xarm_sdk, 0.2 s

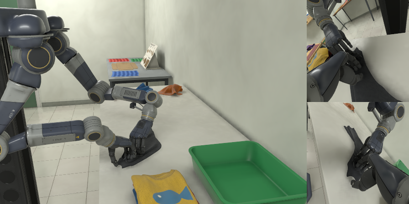R 333 -116 826, 10 9 -99, 74 66 13, 47, tips 15 16 124, 21 78 125, 4 78 126, -12 78 122, -27 80 110. L 411 -35 818, 0 0 -100, 69 73 0, 15, tips 15 -32 124, 22 -62 125, 5 -62 125, -13 -62 122, -27 -65 109. Base. Camera 300 -1071 1377, 17 94 -31, 98 -18 -1
right.set_servo_cartesian([333.5, -115.6, 825.5, 172.3, 0.1, 131.7])
right.set_gripper_position(413)
right.move_thumb(15.0, 16.1, 124.0)
right.move_index(21.2, 77.6, 125.1)
right.move_middle(4.3, 77.9, 125.6)
right.move_ring(-12.5, 78.4, 121.9)
right.move_little(-27.2, 80.4, 109.6)
left.set_servo_cartesian([410.6, -35.3, 817.6, 180.0, 0.1, 136.7])
left.set_gripper_position(137)
left.move_thumb(15.2, -31.5, 124.2)
left.move_index(21.6, -61.8, 125.3)
left.move_middle(4.5, -62.0, 125.2)
left.move_ring(-12.9, -62.4, 121.5)
left.move_little(-27.3, -64.6, 109.4)
base.move(0.0, 0.0, 0.0)

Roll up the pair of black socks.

right.set_servo_cartesian([331.5, -118.5, 825.2, 172.4, 0.1, 131.7])
right.set_gripper_position(411)
right.move_index(21.1, 77.6, 124.9)
right.move_middle(4.1, 78.3, 125.3)
right.move_ring(-12.5, 78.5, 121.9)
right.move_little(-27.1, 80.5, 109.6)
left.set_servo_cartesian([410.0, -34.7, 815.2, 179.9, -0.1, 136.7])
left.set_gripper_position(143)
left.move_thumb(15.8, -31.5, 124.3)
left.move_index(21.8, -62.6, 125.5)
left.move_middle(4.6, -63.0, 125.8)
left.move_ring(-12.9, -62.3, 121.6)
left.move_little(-27.4, -64.5, 109.4)
base.move(-0.1, 0.0, 0.0)
